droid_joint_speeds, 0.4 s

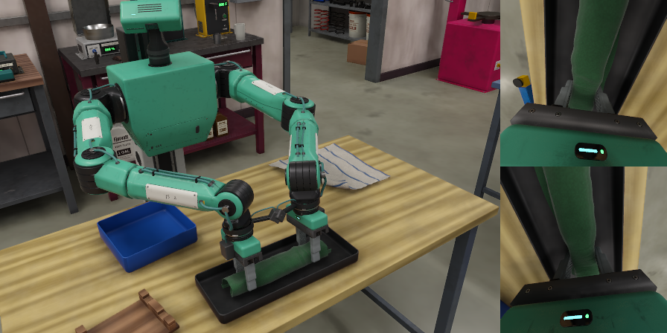R joints 87 16 -88 54 82 -83 -49, 800 -126 27, 15 0 -99, 99 -4 15, 43. L joints 87 6 -87 44 81 -83 -53, 808 54 28, 14 -1 -99, -99 3 -14, 43. Torso joints 500. Base. Camera 1462 -489 736, -76 44 -48, 53 85 -4

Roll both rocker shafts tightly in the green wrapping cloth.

[-0.03, -0.13, 0.06, -0.32, 0.17, -0.23, -0.20, 0.64, -0.02, -0.18, 0.05, -0.40, 0.13, -0.25, -0.23, 0.64, 0.000, 0.000, 0.000, 0.000]
